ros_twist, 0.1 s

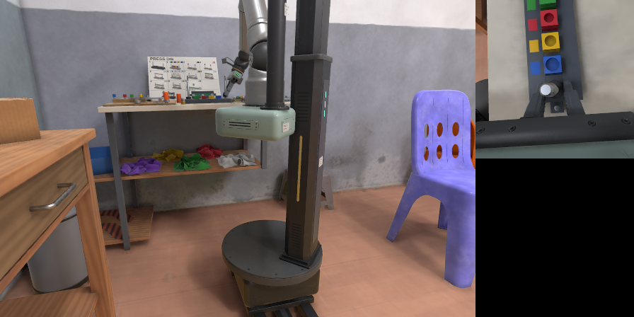R 419 -305 847, 34 35 -87, 71 -71 -1, 26. Base. Camera -402 906 876, 51 -82 -26, -85 -52 -1

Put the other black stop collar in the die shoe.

twist: {linear: {x: 0.000, y: -0.001, z: -0.028}, angular: {x: 0.00, y: 0.00, z: 0.00}}
gripper: {position: 0.000}
cmd_vel: {linear: {x: 0.000, y: 0.000}, angular: {z: 0.00}}
